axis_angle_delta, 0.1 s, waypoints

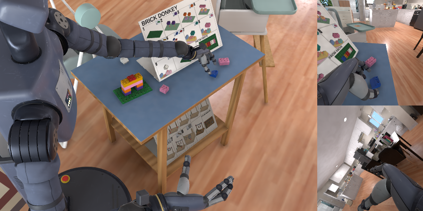R 495 -319 1153, 60 80 7, 80 -60 -5, 96, tips 15 -12 123, 21 106 124, 4 106 125, -13 107 122, -28 104 102. L 706 434 764, 50 -31 -81, -53 -85 1, 36, tips 15 -12 125, 15 -83 126, 6 -43 75, -10 -41 66, -21 -39 60. Base. Camera 330 -738 1936, 6 63 -77, 99 -11 -1

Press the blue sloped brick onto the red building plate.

right position: 0.0 0.0 0.0
left position: 0.2 -0.1 -0.3; rotation: 0.26 0.22 0.94 0.3; thumb: 0.0 -0.2 0.0; index: 0.0 0.2 0.0; middle: 0.0 0.0 0.0; ring: 0.0 0.0 -0.1; little: -0.1 0.0 0.0
base: 0.0 0.0 0.0
